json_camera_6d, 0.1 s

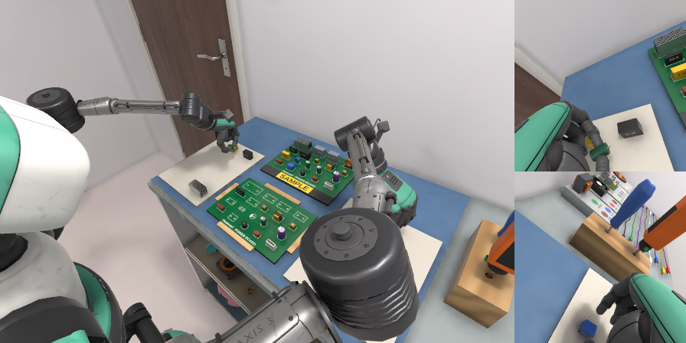R 302 106 591, 10 76 64, 72 39 -57, 21, tips 15 21 124, 15 71 125, 7 44 74, -10 40 66, -21 39 59. L -85 -74 856, 16 79 60, -43 60 -68, 2, tips 18 -33 108, 19 -56 109, 6 -44 65, -10 -42 57, -22 -41 53. Base. Camera 551, -10 -76 -64
{"right": {"position": [0.302, 0.106, 0.591], "rotation": [0.686, -0.523, 0.506, 0.721, 0.389, -0.574], "gripper": 0.021, "thumb": [0.015, 0.021, 0.124], "index": [0.015, 0.071, 0.125], "middle": [0.007, 0.044, 0.074], "ring": [-0.010, 0.040, 0.066], "little": [-0.021, 0.039, 0.059]}, "left": {"position": [-0.085, -0.074, 0.856], "rotation": [0.890, 0.143, -0.433, -0.425, 0.603, -0.675], "gripper": 0.002, "thumb": [0.018, -0.033, 0.108], "index": [0.019, -0.056, 0.109], "middle": [0.006, -0.044, 0.065], "ring": [-0.010, -0.042, 0.057], "little": [-0.022, -0.041, 0.053]}, "base": [0.000, 0.000, 0.000]}

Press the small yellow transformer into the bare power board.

{"right": {"position": [0.302, 0.106, 0.591], "rotation": [0.686, -0.523, 0.507, 0.721, 0.389, -0.574], "gripper": 0.021, "thumb": [0.015, 0.022, 0.124], "index": [0.015, 0.071, 0.125], "middle": [0.007, 0.044, 0.074], "ring": [-0.010, 0.040, 0.065], "little": [-0.021, 0.039, 0.059]}, "left": {"position": [-0.051, -0.075, 0.861], "rotation": [0.814, 0.214, -0.540, -0.554, 0.566, -0.611], "gripper": 0.000, "thumb": [0.019, -0.039, 0.105], "index": [0.020, -0.049, 0.105], "middle": [0.006, -0.044, 0.065], "ring": [-0.010, -0.041, 0.058], "little": [-0.021, -0.041, 0.053]}, "base": [0.000, 0.000, 0.000]}
